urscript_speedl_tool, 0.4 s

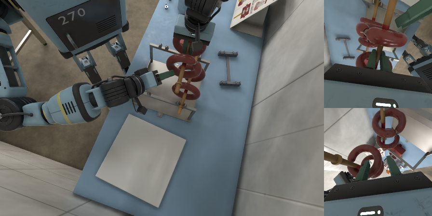R 38 582 319, 75 42 52, -56 82 15, 48. L 112 529 390, 0 100 1, -96 0 26, 13. Base. Camera 851, 4 95 32, 100 -4 0

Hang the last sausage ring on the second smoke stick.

speedl(in_tool([0.081, 0.035, -0.169, 0.00, 0.00, 0.00]), a=5) # right
rq_move(143) # right
speedl(in_tool([0.001, 0.012, 0.002, -0.02, -0.01, 0.00]), a=5) # left
rq_move(255) # left
set_base([0.000, 0.000, 0.000])
